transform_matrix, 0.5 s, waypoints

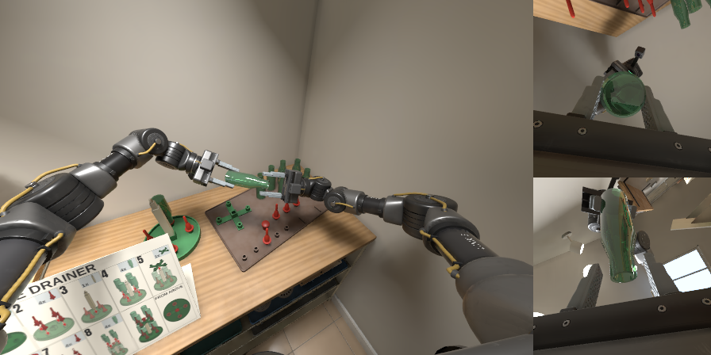R 582 -76 301, -2 97 26, -48 22 -85, 56. L 634 30 297, -15 -89 -44, 80 -37 47, 49. Base. Head -9 40. Camera 134 -13 712, 75 -12 -65, -15 -99 0
right matrix: 0.879 -0.476 -0.019 0.582 0.140 0.221 0.965 -0.076 -0.455 -0.851 0.261 0.301; gripper: 0.056
left matrix: 0.578 0.801 -0.152 0.634 0.280 -0.371 -0.885 0.030 -0.766 0.469 -0.439 0.297; gripper: 0.049
base: 0.000 0.000 0.000
head: -0.152 0.702

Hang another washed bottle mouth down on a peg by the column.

right matrix: 0.889 -0.457 -0.008 0.573 0.104 0.185 0.977 -0.106 -0.445 -0.870 0.212 0.304
left matrix: 0.615 0.778 -0.130 0.641 0.350 -0.416 -0.839 0.056 -0.707 0.470 -0.528 0.305; gripper: 0.039
base: 0.000 0.000 -0.001
head: -0.160 0.702
